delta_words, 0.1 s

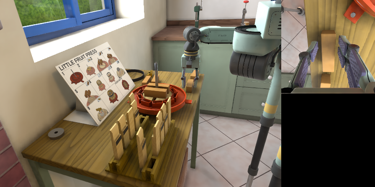R 219 439 931, -1 100 -2, -95 0 31, 44. Base. Camera 1259, -3 46 89, 100 7 0

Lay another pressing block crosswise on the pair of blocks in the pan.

R down 4 tipaway 0 close 40
